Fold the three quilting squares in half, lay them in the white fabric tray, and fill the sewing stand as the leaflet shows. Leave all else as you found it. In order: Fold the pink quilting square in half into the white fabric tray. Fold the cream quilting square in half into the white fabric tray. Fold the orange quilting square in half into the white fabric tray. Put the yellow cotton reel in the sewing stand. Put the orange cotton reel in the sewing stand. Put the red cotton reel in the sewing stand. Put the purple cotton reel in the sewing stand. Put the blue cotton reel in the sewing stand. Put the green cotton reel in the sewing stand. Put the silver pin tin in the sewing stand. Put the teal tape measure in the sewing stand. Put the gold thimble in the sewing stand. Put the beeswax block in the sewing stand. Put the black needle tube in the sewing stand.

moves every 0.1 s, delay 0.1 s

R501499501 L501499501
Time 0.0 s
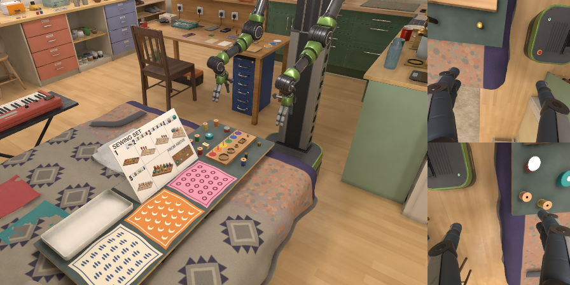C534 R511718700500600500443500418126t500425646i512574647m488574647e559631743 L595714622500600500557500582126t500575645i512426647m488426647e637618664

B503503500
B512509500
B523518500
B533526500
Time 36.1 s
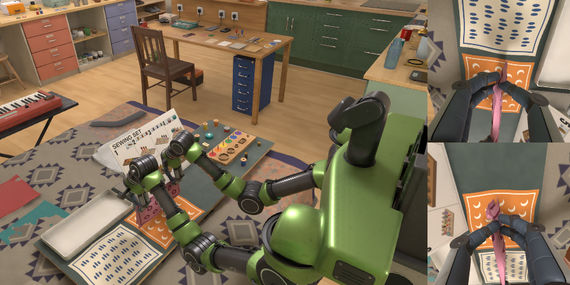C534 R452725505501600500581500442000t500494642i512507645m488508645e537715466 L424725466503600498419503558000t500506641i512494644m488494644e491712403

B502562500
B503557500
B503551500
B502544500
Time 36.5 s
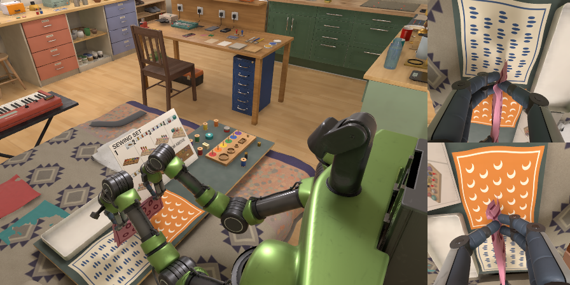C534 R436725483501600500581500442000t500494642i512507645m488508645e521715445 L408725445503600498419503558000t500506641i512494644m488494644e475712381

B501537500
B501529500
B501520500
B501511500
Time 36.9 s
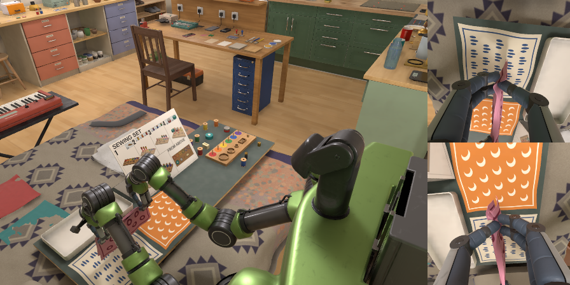C534 R426725470501600500581500442000t500494642i512507645m488508645e511715432 L398725431503600498419503558000t500506641i512494644m488494644e465712368

hold
hold
hold
hold
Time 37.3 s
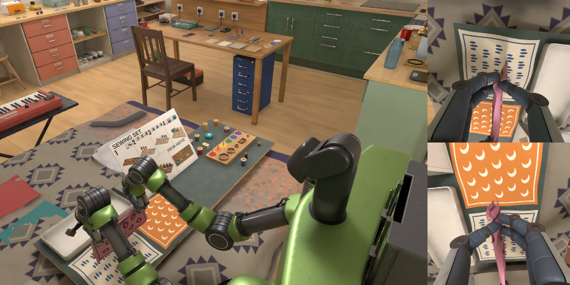C534 R425725469501600500581499442000t500494642i512507645m488508645e510715429 L396725430503600498419504558000t500506641i512494644m488494644e464712366

hold
R502500499 L501500498
hold
L502500499
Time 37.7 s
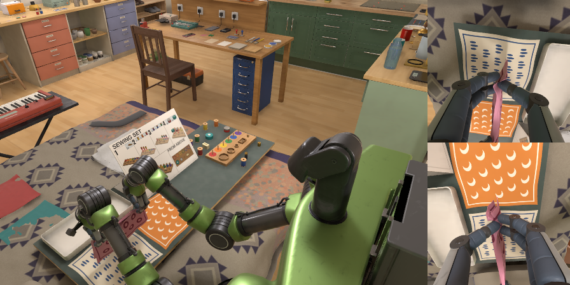C534 R425725468501600500581500442000t500494642i512507645m488508645e510715429 L396725430503600498419503558000t500506641i512494644m488494644e464712366

hold
hold
R501500499
hold
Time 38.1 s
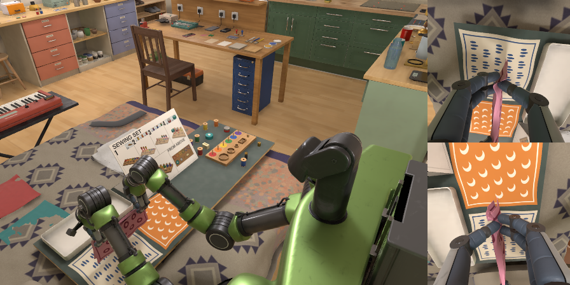C534 R425725468501600500581500442000t500494642i512507645m488508645e510715429 L396725430503600498419503558000t500506641i512494644m488494644e464713366

R499499500 L500498500
R497497502 L497496501501500501500
R494493505501500501500 L493493504501500502500
R490490507502500502500 L490491506502500503500
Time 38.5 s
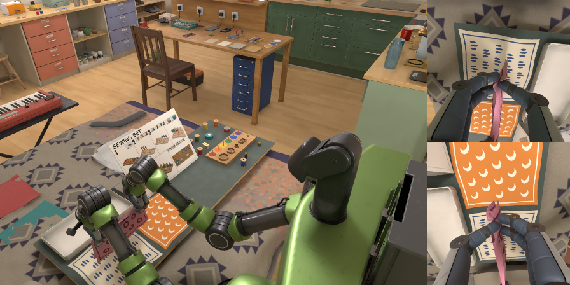C534 R424725469501600500581499442000t500494642i512507645m488508645e509714430 L396724430503600498419503558000t500506641i512494644m488494644e463712366

R486487510502500503500 L486488509503500504500
R483485512503500504500 L483485511504500505500
R480483514503500505500 L480484513504500506500
R479483515504500506500 L479483513504500507500
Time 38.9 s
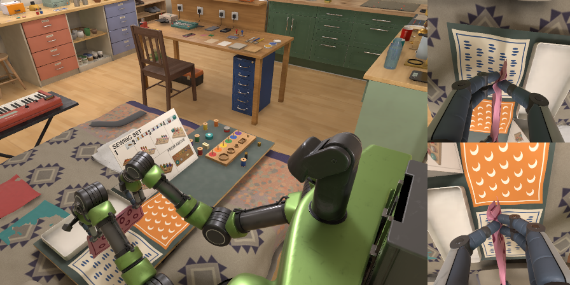C534 R420721472498600502581502442000t500494642i512507645m488508645e507710431 L392721433499600501419499558000t500506641i512494644m488494644e462709367

R479483515504500506500 L479483513504500507500
R479484515504500506500 L479484513505500507500
R479484515504500507500 L479485514505500507500
R478486515505500507500 L479486514505500508500
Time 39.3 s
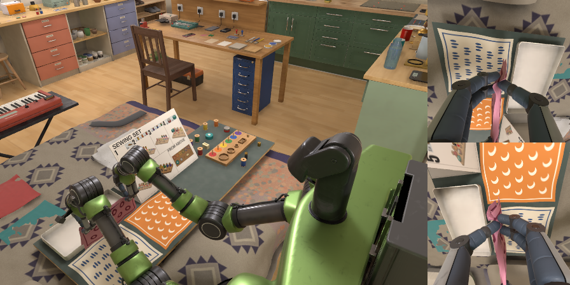C534 R412716477492600506581510442000t500494642i512507645m488508645e503705433 L384716438492600505419490558000t500506641i512494644m488494644e459704369

R478486515505500508500 L479486514506500508500
R479487515506500508500 L479487514506500509500
R479487515506500509500 L478487514506500509500
R479488515506500509500 L479488514506500509500
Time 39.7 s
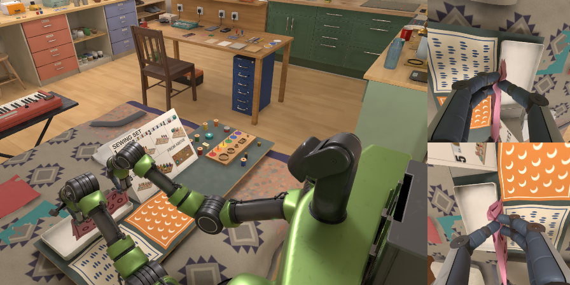C534 R404711482484598511580519443000t500494642i512507645m488508645e501700435 L377711443484598511420480557000t500506641i512494644m488494644e457700371

R479489515506500509500 L478489514506500510500
R479489515507500510500 L479489514507500510500
R479490515507500511500 L479490514507500511500
R479490515508500511500 L479491514508500511500
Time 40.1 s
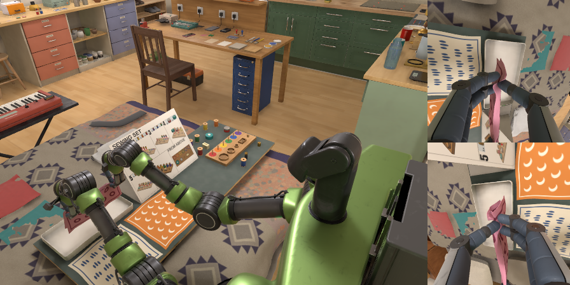C534 R397708488475595518578530445000t500494642i512507645m488508645e500696436 L369707448474595518423468555000t500506641i512494644m488494644e456697372

R479490515508500511500 L478491514508500511500
R479491515508500512500 L479492514508500511500
R479492515508500512500 L479492513508500511500
R480492515508501512500 L480492513508500512500
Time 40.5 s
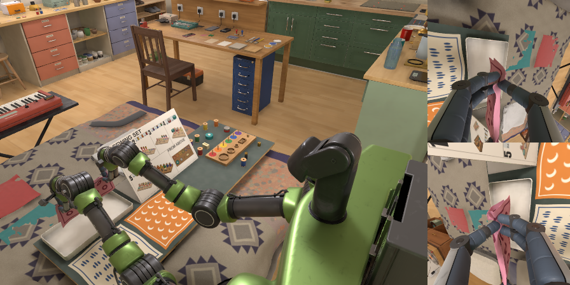C534 R389704493464590525573544448000t500494642i512507645m488508645e499694436 L361704454463589525427455552000t500506641i512494644m488494644e455695372

R480491515509501513500 L479491513508500513500
R481489515509501514500 L479489513509499513500
R481489515509501514500 L479488512510499514500
R483491516509501514500 L480489511510499514500
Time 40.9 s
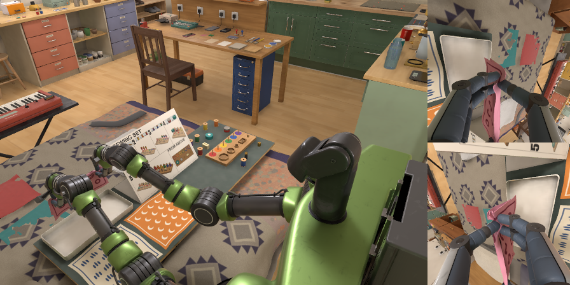C534 R381701499452581534566558452000t500494642i512506645m488508645e498693437 L353702459452581533434442548000t500506641i512494644m488494644e454693372

R486495514509501513500 L482492508509499513500
R490496511509501512500 L486496505508499512500
R495494508507501510500m500485493 L490495501507499510500
R499495505506501508500 L495494499506499509500
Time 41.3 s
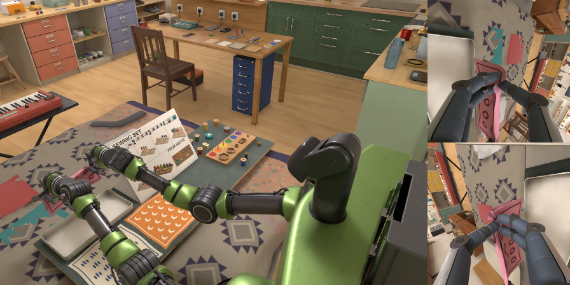C534 R374700504442570542556571458000t500493642i512506644m488508645e497690437 L346701464441571539442429541000t500506641i512494644m488494644e453690373

R504496502504501506500 L500496496
R508497499
hold
hold
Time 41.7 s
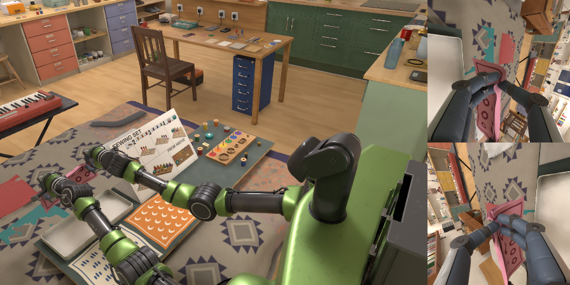C534 R370700506438564545551577462000t500493642i512506644m488507645e496688438 L343700466436564542448423537000t500506641i512494644m488494644e453688374

hold
R513496497500500500500
hold
hold
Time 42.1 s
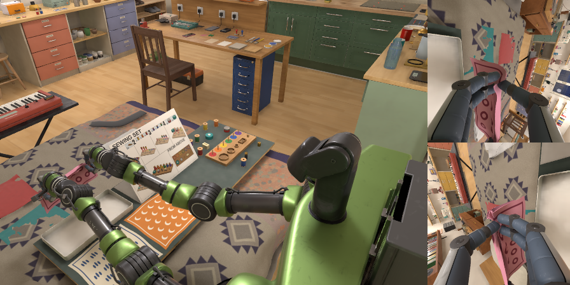C534 R370700506437563546550577462000t500493642i512506645m488507645e496688438 L343700466436564542448423537000t500506641i512494644m488494644e453688374

hold
hold
hold
R514497496 L507497490
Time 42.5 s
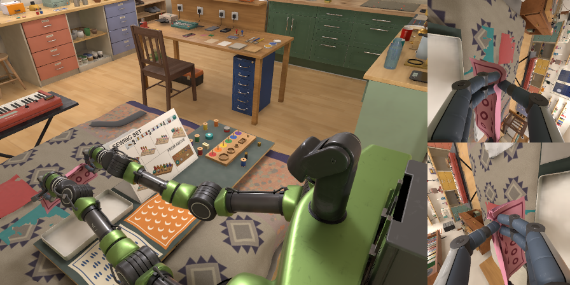C534 R370700506437563545551577462000t500493642i512506644m488507645e496688438 L343700466436564542448423537000t500506641i512494644m488494644e453688374

R514502496e497493504 L507502490e494491502
R513510497e497501504 L507510490e494499502
R513519497e496509505 L507520489e494510501
R512527497e496513505 L507528489e495514501
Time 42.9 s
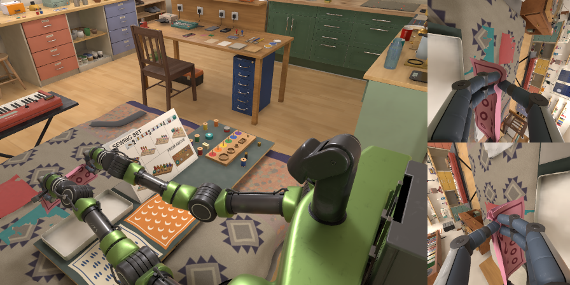C534 R370702506437563545551577462000t500493642i512506645m488507645e497690438 L343701467436564542448423537000t500506641i512494644m488494644e453690374

R512530497e497514504 L507530490e495515501
R512530497e497514504 L507529490e495515501
R513527497e497516504 L508527490e495515501
R513525497e497516504 L508525490e495515501
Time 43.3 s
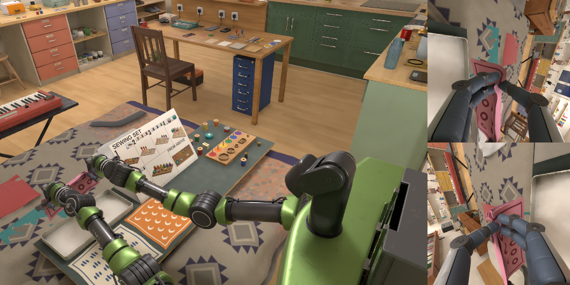C534 R370712506437563545551577462000t500493642i512506645m488507645e496698438 L343712467436564542448423537000t500506641i512494644m488494644e453699374

R513525497e497516504 L508525490e495516501
R513525496e497517504 L508525490e495516501
R513521496e497516504 L508521489e495516501
R513514496e497512504 L507514489e495511501
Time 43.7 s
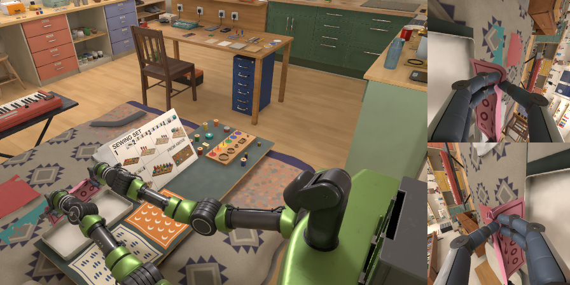C534 R370722506437563545551577462000t500493642i512506645m488507645e496707438 L343722467436564542448423537000t500506641i512494644m488494644e453708374

hold
hold
hold
L508497490
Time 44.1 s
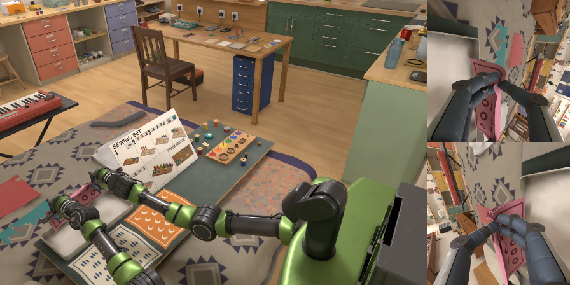C534 R370726506437563545551577462000t500493642i512506644m488507645e496713438 L343726467436564542448423536000t500506641i512494644m488494644e452714374

hold
hold
hold
R512499497 L507499490
R513501497 L507501490
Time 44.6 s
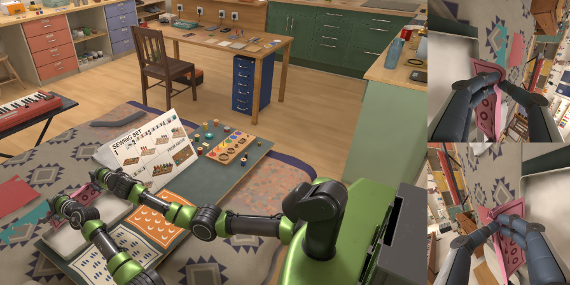C534 R370726506437563545551577462000t500493642i512506645m488507645e496713438 L343726467436564542448423537000t500506641i512494644m488494644e453714374

R513504497 L508504490
R514506497 L508506490
R514509497 L509509490
R515511497 L510511489
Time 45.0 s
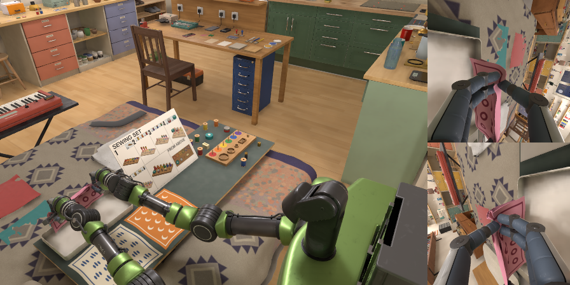C534 R370728506437563545551577462000t500493642i512506644m488507645e496714438 L343728467436564542448423537000t500506641i512494644m488494644e453714374

R515512496499500499500 L511512488
R516512495499500498500 L511512487499499499500
R517511494498500496500 L511511487498499497500
R518511494497500495500 L511510486497500495500
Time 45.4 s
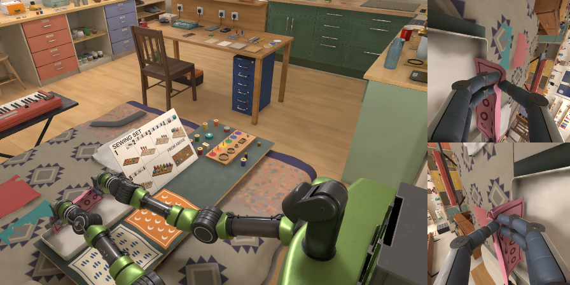C534 R371734506438565545552576461000t500493642i512506644m488507645e497716438 L344734466436564542447423537000t500506641i512494644m488494644e453717373

R518510494496500495500 L512510486496501494500
R518510494496500495500 L512510486496501494500
R517511494496500495500 L512511486496500494500
R517510494496500494500 L512511487496500495500
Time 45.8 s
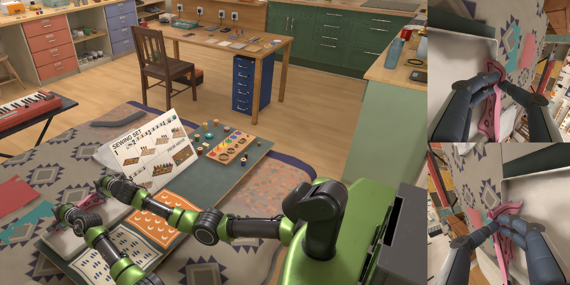C534 R374738504442570542556572458000t500493642i512506645m488507645e498718437 L346738465440570540443429540000t500506641i512494644m488494644e454718373

R516510493496500494500 L512510487496500495500
R516509493496500494500 L512510488496500494500
R516509493496500494500 L512508488497500494500
R515509493496500494500 L512507489497500494500
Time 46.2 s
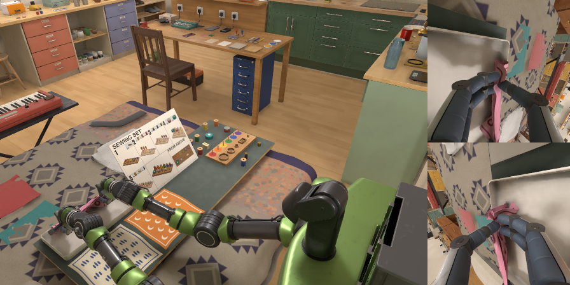C534 R376742502447576538561566456000t500493642i512506645m488507645e499721437 L349742463445575536439434544000t500506641i512494644m488494644e455720372

R515509494496500495500 L512507489497500495500
R514509494497500495500 L511505490496500495500
R514507494497500495500 L511505490496500495500
R514506493497500495500 L511505490497500495500
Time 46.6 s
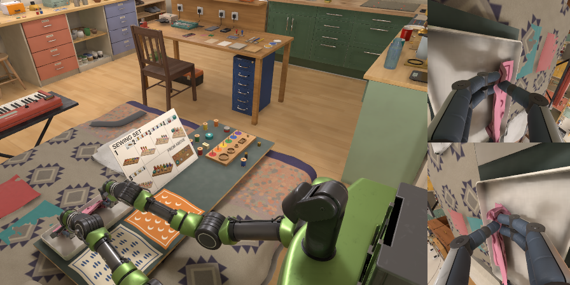C534 R380746500451580534565559453000t500493642i512506645m488507645e500723437 L352746460451580533435441547000t500506641i512494644m488494644e455723371

R514507493496500495500 L511506490497500495500
R514507493497500495500 L511506490497500496500
R513507494497500495500 L510505491497500496500
R511505495498501496500 L510504492497500497500
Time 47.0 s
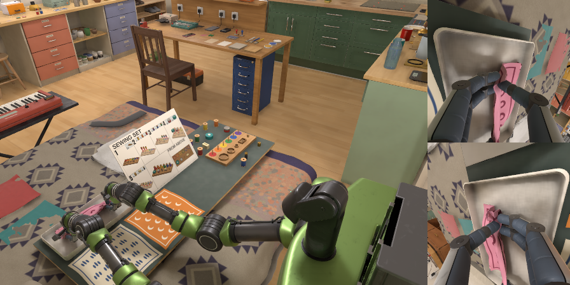C534 R383750498456585531569553451000t500493642i512506645m488507645e501725436 L355750458456585530431447549000t500506641i512494644m488494644e456725371

R509504496498501497500 L508503493498500497500
R508503497498501497500 L506502494498500498500
Lt500486493
hold
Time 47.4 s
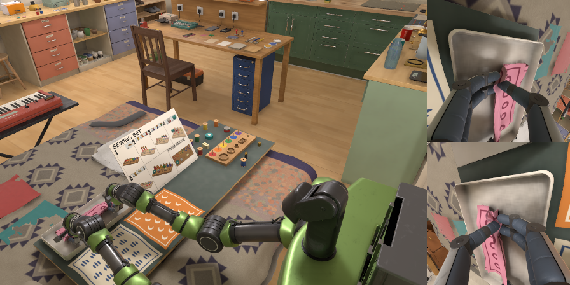C534 R385751496460587529571549450000t500494642i512506645m488507645e501726436 L357751456459587528430450551000t500506641i512494644m488494644e457726370

hold
hold
R502497501501500501500 L500496497501500501500
R500495501502500502500 L499493498
R498492503503500503500 L497489499502499503500
